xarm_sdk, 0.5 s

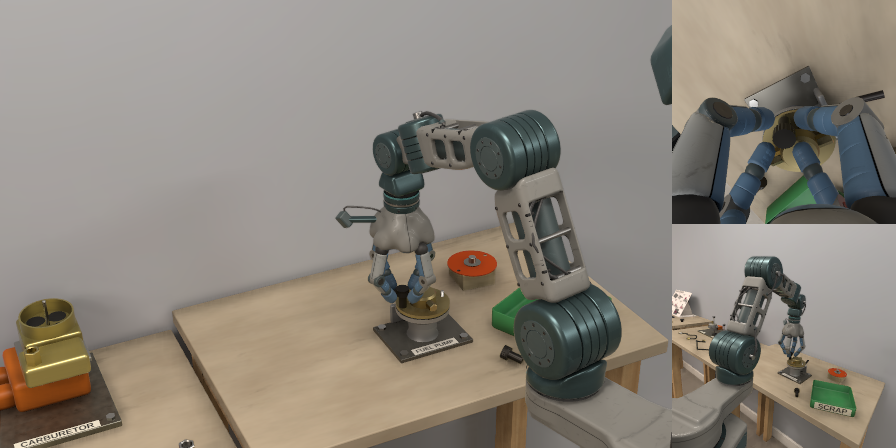R 620 -107 114, 0 1 -100, -8 -100 0, 34, tips 0 -26 157, 27 0 157, 0 26 157, -27 0 157. Base. Camera -461 1125 1142, 62 -62 -48, -72 -69 -4
arm.set_servo_cartesian([620.1, -107.5, 113.6, -179.7, 0.1, -4.7])
arm.set_gripper_position(178)
arm.move_thumb(0.0, -26.0, 157.1)
arm.move_index(27.1, 0.0, 157.4)
arm.move_middle(0.0, 26.5, 157.0)
arm.move_ring(-26.5, 0.0, 157.1)
base.move(0.0, 0.0, 0.0)

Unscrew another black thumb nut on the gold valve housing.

arm.set_servo_cartesian([620.3, -107.9, 113.2, -180.0, 0.4, -62.6])
arm.set_gripper_position(136)
arm.move_thumb(0.0, -22.0, 157.1)
arm.move_index(22.1, 0.0, 157.4)
arm.move_middle(0.0, 22.5, 157.0)
arm.move_ring(-22.5, 0.0, 157.1)
